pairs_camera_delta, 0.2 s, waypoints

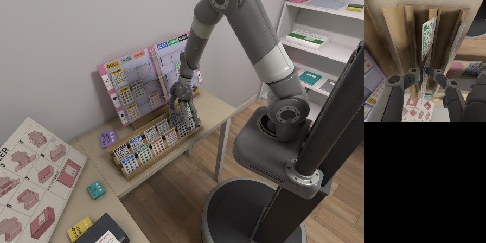R -36 -29 1046, -25 85 46, 67 50 -55, 0, tips 0 -13 176, 30 125 157, 0 10 179, -30 125 157. Base. Camera 1558, -3 -73 -68

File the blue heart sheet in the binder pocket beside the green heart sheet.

position x=-1 y=-9 z=-7 rotation rx=-0.2 ry=-0.3 rz=+0.3 grip=+1 thumb thumb_x=+0 thumb_y=+3 thumb_z=-1 index index_x=+0 index_y=-4 index_z=+3 middle middle_x=+0 middle_y=-6 middle_z=-3 ring ring_x=+0 ring_y=-3 ring_z=+3 | base forward=+0 left=+0 turn_left=+0.0
